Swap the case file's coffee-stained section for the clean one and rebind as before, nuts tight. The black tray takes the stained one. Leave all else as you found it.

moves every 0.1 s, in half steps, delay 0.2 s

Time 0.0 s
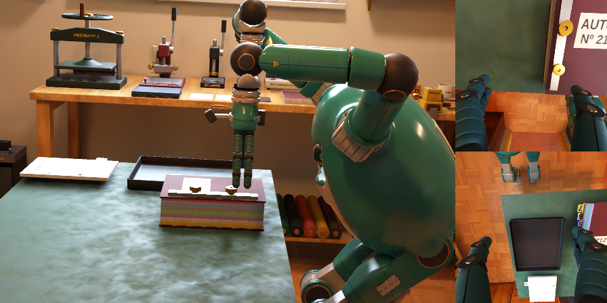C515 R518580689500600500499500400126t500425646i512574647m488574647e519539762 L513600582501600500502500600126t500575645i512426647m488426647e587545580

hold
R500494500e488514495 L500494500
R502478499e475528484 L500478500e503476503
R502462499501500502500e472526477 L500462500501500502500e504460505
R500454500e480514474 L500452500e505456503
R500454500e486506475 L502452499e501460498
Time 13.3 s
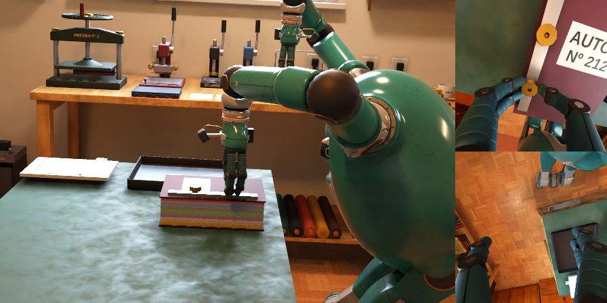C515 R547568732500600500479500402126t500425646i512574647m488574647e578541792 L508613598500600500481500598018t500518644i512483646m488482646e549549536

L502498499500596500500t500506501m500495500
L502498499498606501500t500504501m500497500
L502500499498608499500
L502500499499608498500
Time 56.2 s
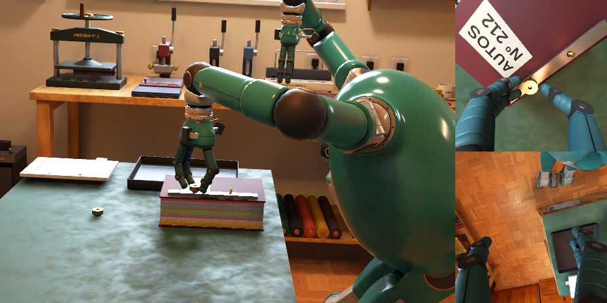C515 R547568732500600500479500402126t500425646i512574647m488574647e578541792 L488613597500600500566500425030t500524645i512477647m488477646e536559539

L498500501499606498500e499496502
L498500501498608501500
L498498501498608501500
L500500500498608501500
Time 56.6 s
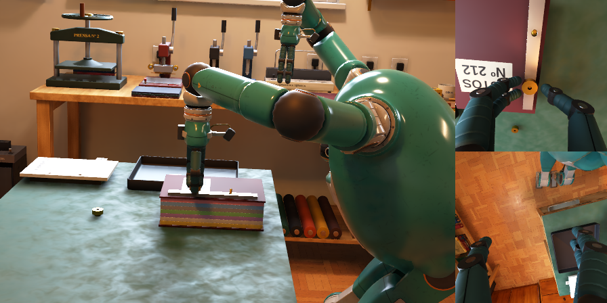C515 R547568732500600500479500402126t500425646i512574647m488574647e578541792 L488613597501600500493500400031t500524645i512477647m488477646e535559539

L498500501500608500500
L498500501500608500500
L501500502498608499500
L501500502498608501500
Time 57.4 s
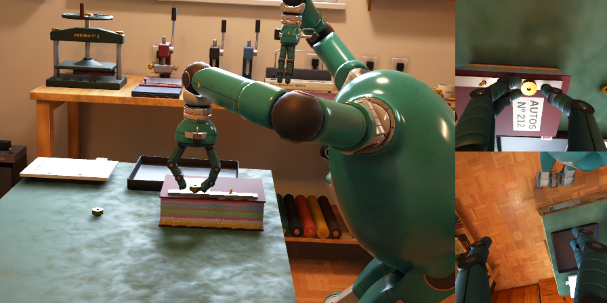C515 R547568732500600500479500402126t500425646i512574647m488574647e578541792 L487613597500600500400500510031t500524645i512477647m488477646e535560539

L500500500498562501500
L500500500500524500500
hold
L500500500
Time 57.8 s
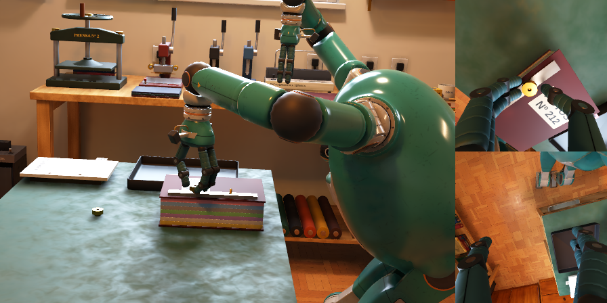C515 R547567732500600500479500402126t500425646i512574647m488574647e578541792 L487613597500600499427500569031t500524645i512477647m488477646e534560540

L500500500500498500500t500496500i500504500m500504500
L501502502500496500500i500505500
L501502502500494500500t500495500i500505500m500504500
L500502500500482500500t500496500i500505500m500504500
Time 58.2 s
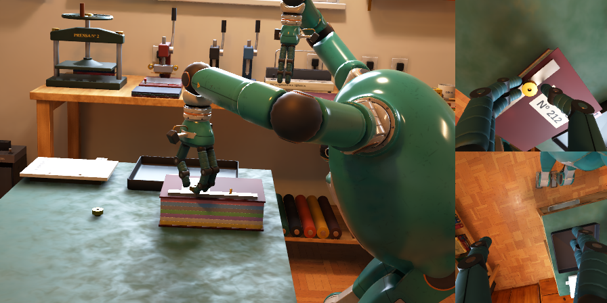C515 R547568732500600500479500402126t500425646i512574647m488574647e578541792 L487613597500600500429500570029t500524645i512477647m488477646e534560540

L499502498500464500500t500496500i500504500m500505500
L499500498502434499500t500497499i500503499m500503499
L500500500502406501500t500489496i500509497m500509497
L500500500501392502500t500482491i500514494m500515494
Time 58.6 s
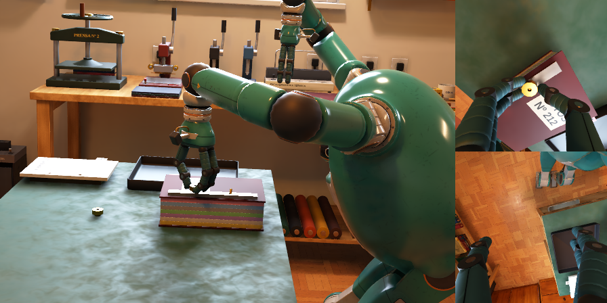C515 R547568732500600500479500402126t500425646i512574647m488574647e578541792 L487613597500600500419500559019t500518645i512483647m488481647e534560540

L500500500500390500500t500487494i500510496m500511496
L500498500502390499500
L500498500502390499500t500487495i500510496m500511496
L500498500502390499500t500484493i500513495m500513495
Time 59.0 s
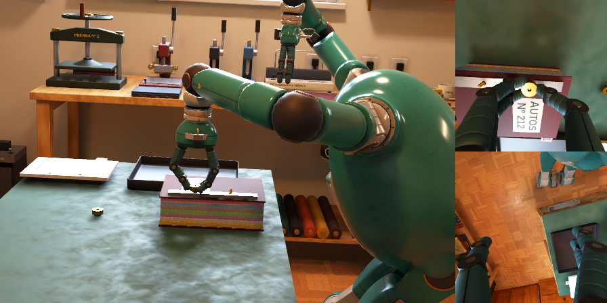C515 R547568732500600500479500402126t500425646i512574647m488574647e578541792 L487613597500600500401500489015t500516644i512485646m488483646e535560539

L500498500500390500500t500482492i500515494m500515494e501492502
L500498500501388502500t500481491m500516494
L500498500501390502500
L498498501502390501500t500482491m500515494
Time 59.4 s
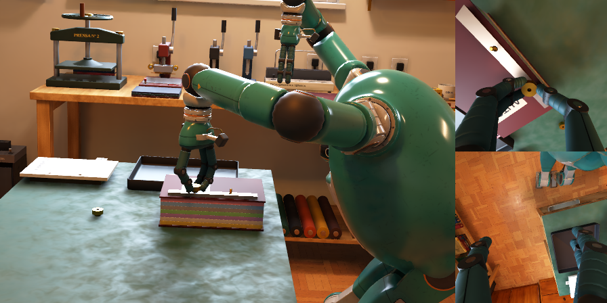C515 R547567731500600500479500402126t500425646i512574647m488574647e578541792 L488613597501600500440500420014t500515644i512485646m488483646e535559539

L498500501502390501500
L498498501501388502500
L498498501500388500500
L498500501502390499500
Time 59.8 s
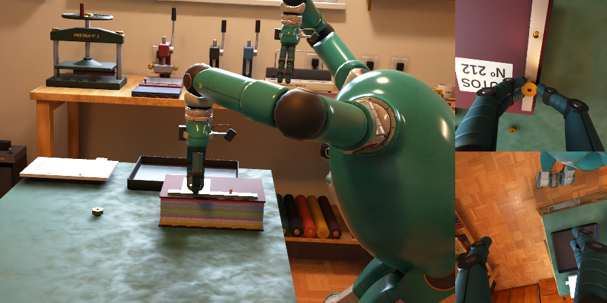C515 R547567732500600500479500402126t500425646i512574647m488574647e578541792 L488613597500600500517500401014t500515644i512485646m488484646e536559539

L498500501502390501500
L498498501501388502500
L496498501500388500500
L496500501500390500500
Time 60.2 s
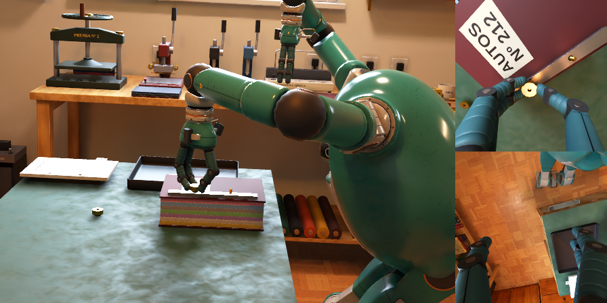C515 R547567732500600500479500402126t500425646i512574647m488574647e578541792 L489613597500600500583500445014t500515644i512485646m488484646e536559539

L498500499501390502500e501494502
L498500499501390502500
L498500499502388499500
L498500499502388499500
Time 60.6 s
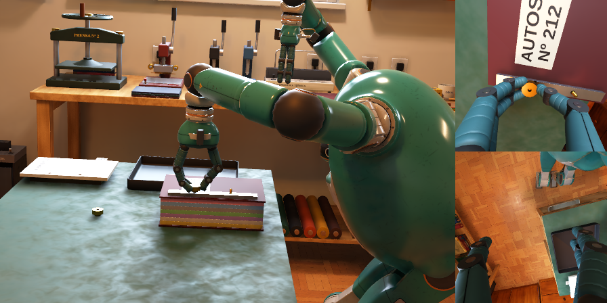C515 R547568732500600500479500402126t500425646i512574647m488574647e578541792 L488613598500600500597500523014t500516644i512486646m488484646e535559539

L498500499500390500500
L498500499500390500500
L498500499500388500500
L498500499500388500500
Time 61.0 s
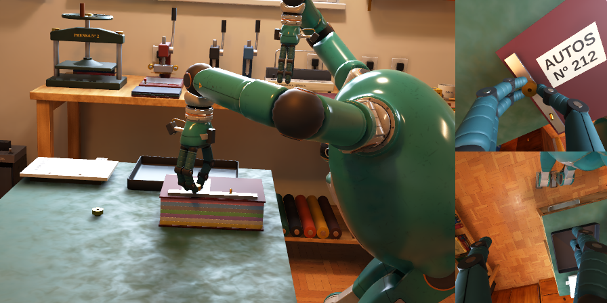C515 R547568732500600500479500402126t500425646i512574647m488574647e578541792 L488613598500600500550500587014t500516644i512486646m488484646e535559540

L499500498502398499500e502492501
L499500498502436499500t500487495i500510496m500510496
L500500500500476500500
Lt500488495i500509496
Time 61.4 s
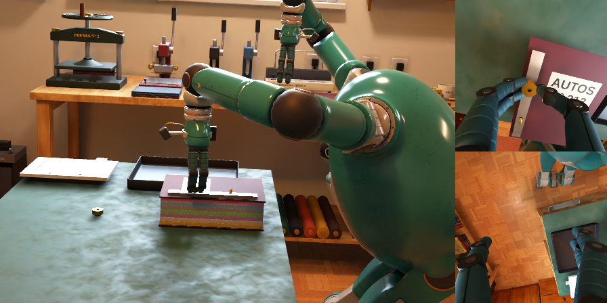C515 R547568732500600500479500402126t500425646i512574647m488574647e578541792 L487613598500600500473500596014t500516644i512486646m488484646e535558540

L500500500m500509497
Lt500491496i500507497m500507497
Lt500497499i500502499m500502499
L500500500500506500500t500501500i500499500m500499500
L500500500500518500500t500502500i500498500m500498500
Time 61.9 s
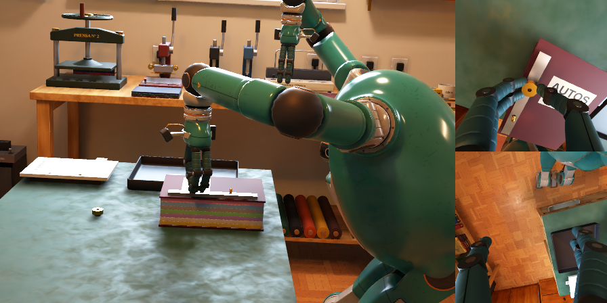C515 R547568732500600500479500402126t500425646i512574647m488574647e578541792 L487613598500600500463500593015t500516644i512485646m488483646e535558540

L502498499500536500500t500503500i500497500m500497500
L502498499500566500500t500504500i500496500m500496500
L502498499498594501500
L502500499498606501500i500496500
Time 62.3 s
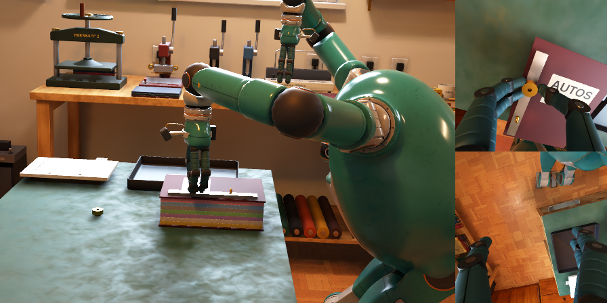C515 R547568732500600500479500402126t500425646i512574647m488574647e578541792 L488613598500600500476500597020t500519645i512483646m488481646e535558540

L502498499500610500500t500502500
L502498499500610500500t500502501i500497501m500499501
L500500500500610500500t500502501
L499500498498610501500
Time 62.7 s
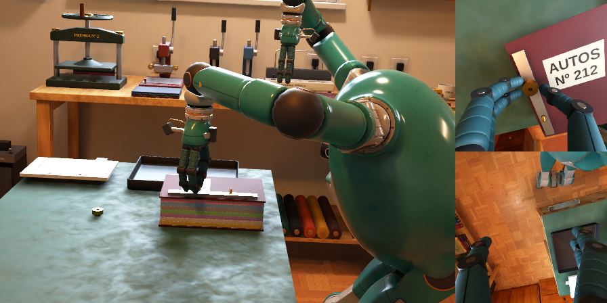C515 R547568732500600500479500402126t500425646i512574647m488574647e578541792 L488613598500600500548500588027t500522645i512479646m488478646e535558540

L499500498498610501500t500501500
L501500498498610501500
L501500498498610499500e502494499
L499500498498610499500
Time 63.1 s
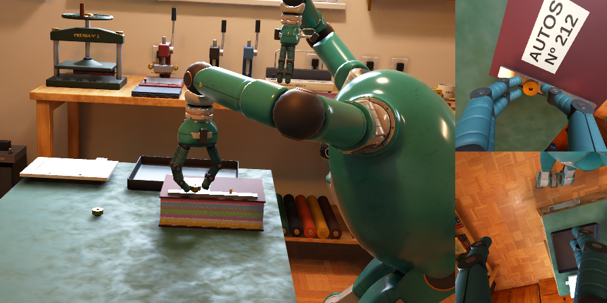C515 R547568732500600500479500402126t500425646i512574647m488574647e578541792 L488613597500600500597500525030t500524645i512477647m488477647e535559539

L498500499500610500500
L499502498500610500500
L499500498500610500500
L498500501498610501500
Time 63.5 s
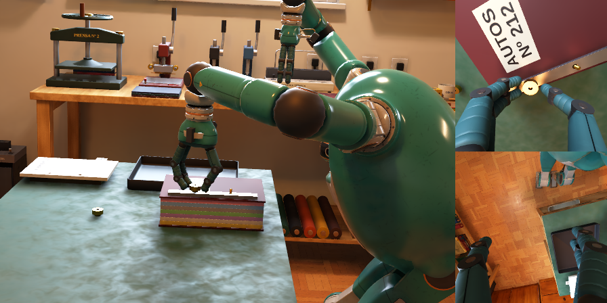C515 R547568732500600500479500402126t500425646i512574647m488574647e578541792 L488613597500600500585500447031t500524645i512477647m488477647e536558539

L498500501498610499500
L498500501498610499500
L498500501498610501500
L498500501500610500500
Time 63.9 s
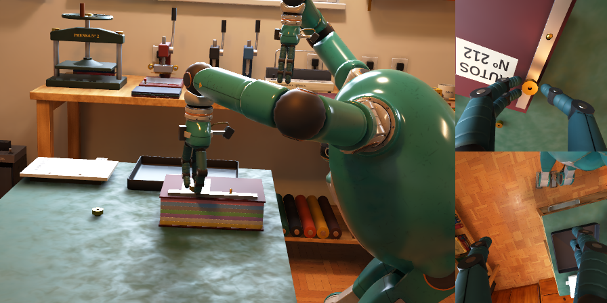C515 R547568732500600500479500402126t500425646i512574647m488574647e578541792 L488613597500600500519500402031t500524645i512477647m488477647e535559539

L498500501500610500500e501496502
L498500501498610501500
L500498500498610501500
L501500502498610501500
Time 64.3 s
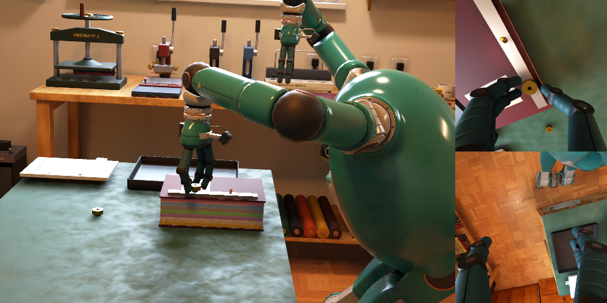C515 R547568732500600500479500402126t500425646i512574647m488574647e578541792 L487613597500600500442500419031t500524645i512477647m488477647e535559539

L499500502498610501500
L499500502498610499500
L501500502499610498500
L501500502500610500500
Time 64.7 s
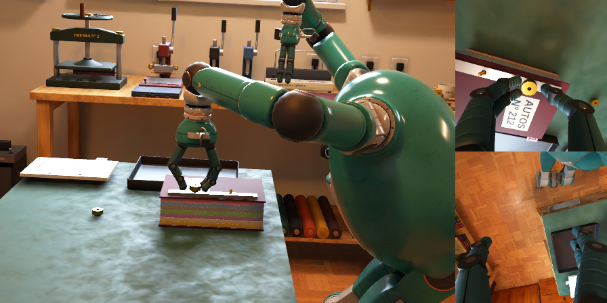C515 R547567732500600500479500402126t500425646i512574647m488574647e578541792 L487613597500600500401499487031t500524645i512477647m488477647e535560539

L502500499500604500500
L501500502498566501500
hold
L500500500500504500500
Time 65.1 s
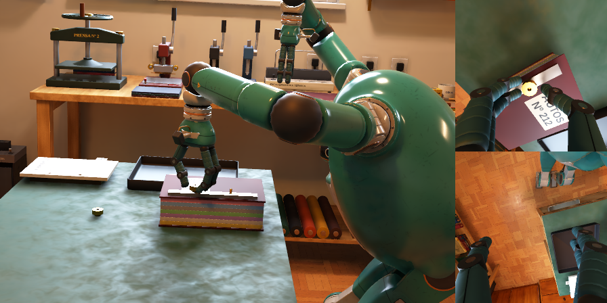C515 R547568732500600500479500402126t500425646i512574647m488574647e578541792 L487613597500600500421500562031t500524645i512477647m488477647e534561539

Le502490501
hold
hold
hold
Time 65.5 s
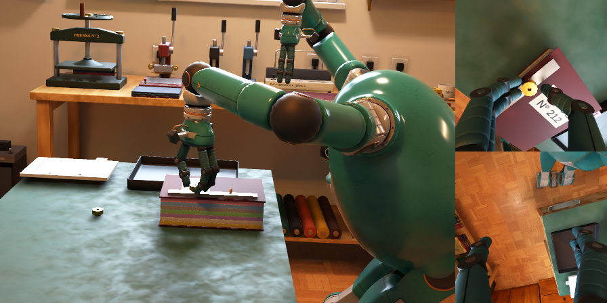C515 R547567732500600500479500402126t500425646i512574647m488574647e578541792 L487613597500600500429500570031t500524645i512477647m488477647e534560540

L500502500500498500500t500496500i500505500m500505500
L500504500500494500500t500495500i500506500
L500504500500482500500i500506500m500506500
L500502500500464500500t500495500i500505500m500505500
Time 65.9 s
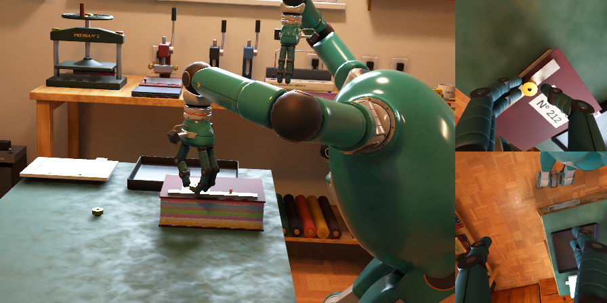C515 R547568732500600500479500402126t500425646i512574647m488574647e578541792 L487613598500600500428500570029t500524645i512478647m488478647e534560540

L500500500502434499500t500497499i500503499m500503499
L498500501502406501500t500489495i500509496m500510496
L498500499500392500500t500488495i500510496m500511496
L499500498500390500500t500488495i500510496m500511496
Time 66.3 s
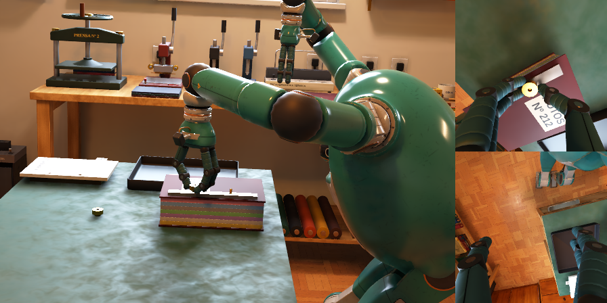C515 R547568732500600500479500402126t500425646i512574647m488574647e578541792 L487613597500600500412500547019t500518645i512483647m488482647e535560540

L500498500502390499500t500484493i500514494m500514494
L500498500502390501500t500483492i500515494m500516494
L500498500501390502500t500481491i500516493m500517493
L500498500500390500500
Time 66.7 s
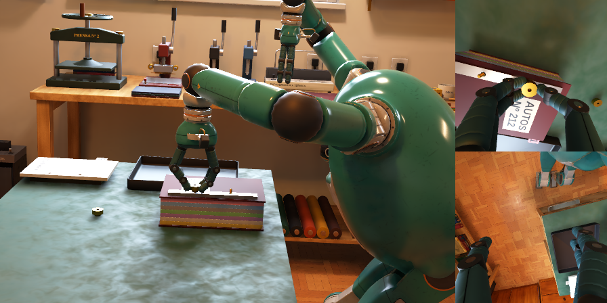C515 R547568732500600500479500402126t500425646i512574647m488574647e578541792 L487613597500600500405500469015t500516644i512485646m488484646e535560539

L500498500502390499500i500516493
L500498500502390501500e506492498
L500498500501388502500
L500498500500388500500
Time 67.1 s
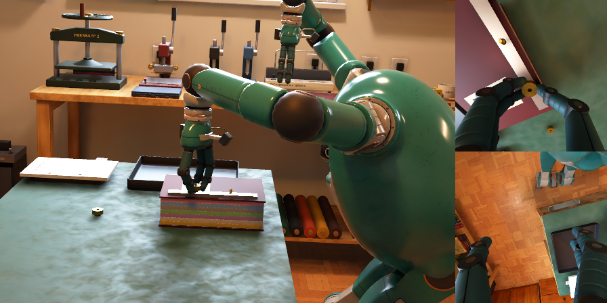C515 R547568732500600500479500402126t500425646i512574647m488574647e578541792 L488614597500600500457500410014t500516644i512485646m488484646e535560539

L498498501502390499500
L498498501502390501500
L498498501501390502500
L498498501500390500500
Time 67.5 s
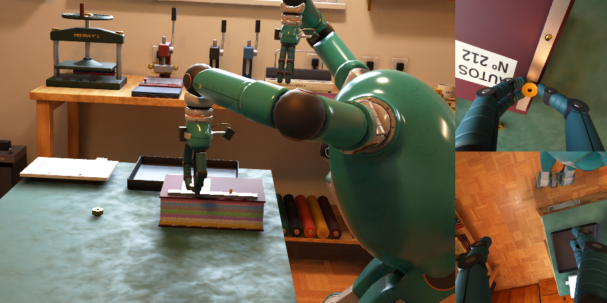C515 R547568732500600500479500402126t500425646i512574647m488574647e578541792 L488613597501600500537500407014t500516644i512485645m488485646e536559539

L498498501502390499500
L498498501502390501500e502492501
L498498501501388502500
L498498501500388500500
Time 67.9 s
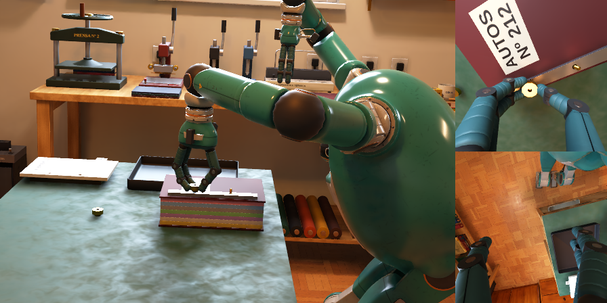C515 R547568732500600500479500402126t500425646i512574647m488574647e578541792 L488613597501600500593499463014t500516644i512486645m488485646e535559539

L498500501500390500500
L498500501500390500500
L498498501501390502500
L498498501502390501500
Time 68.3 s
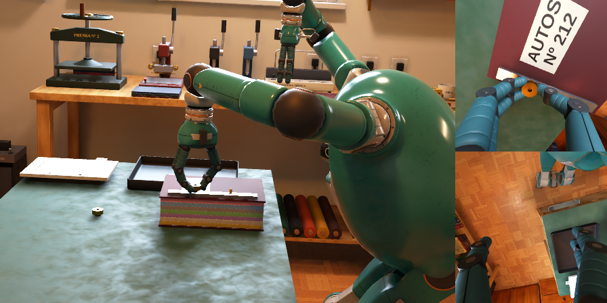C515 R547568732500600500479500402126t500425646i512574647m488574647e578541792 L488613598500600500591500542014t500516644i512486645m488485646e535559539

L498500501502390499500
L498500501502390499500
L498500501500390500500e499494502
L498500501500396500500
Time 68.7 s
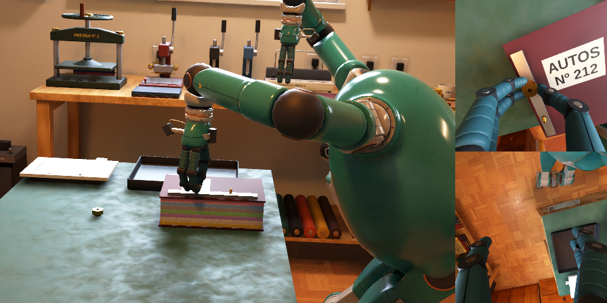C515 R547568732500600500479500402126t500425646i512574647m488574647e578541792 L488613598500600500532500595014t500516644i512486645m488485646e535559539

L498498501500434500500
L500500500
hold
hold
